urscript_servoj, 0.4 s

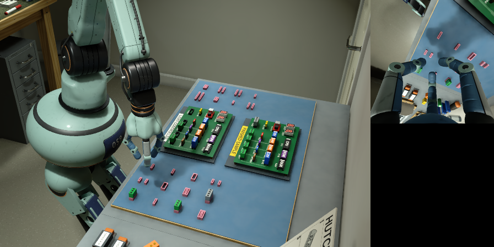R joints 38 9 127 9 39 -45, 277 -219 960, -1 2 -100, 100 1 -1, 31, tips 0 -23 147, 20 12 147, -20 11 147. Torso joints 269. Base. Camera 687 -1028 1684, -28 78 -56, 94 35 1
servoj([0.6578, 0.1644, 2.2116, 0.1566, 0.6725, -0.7919])
rq_move(200)
set_thumb([0.000, -0.023, 0.147])
set_index([0.020, 0.012, 0.147])
set_middle([-0.020, 0.011, 0.147])
set_torso([0.269])
set_base([0.000, 0.000, 0.0000])

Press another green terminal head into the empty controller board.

servoj([0.7899, 0.3174, 2.1030, 0.1791, 0.6347, -0.9364])
rq_move(201)
